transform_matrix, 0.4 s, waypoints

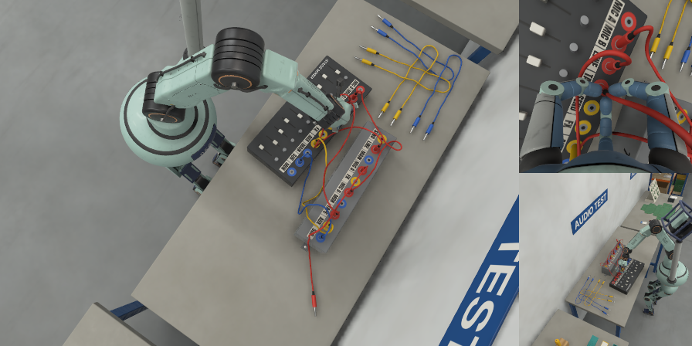R 409 312 938, 11 46 -88, 98 -17 3, 11, tips 0 -14 131, 11 7 131, -11 7 129. Base. Camera 432 -218 2143, -11 17 -98, 84 54 0
matrix: 0.134 0.985 0.110 0.409 0.873 -0.170 0.457 0.312 0.468 0.035 -0.883 0.938; gripper: 0.011; thumb: 0.000 -0.014 0.131; index: 0.011 0.007 0.131; middle: -0.011 0.007 0.129
base: 0.000 0.000 0.000

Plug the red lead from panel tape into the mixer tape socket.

matrix: 0.130 0.985 0.115 0.405 0.872 -0.169 0.459 0.301 0.472 0.041 -0.881 0.976; gripper: 0.034; thumb: 0.000 -0.024 0.133; index: 0.025 0.013 0.132; middle: -0.021 0.012 0.133
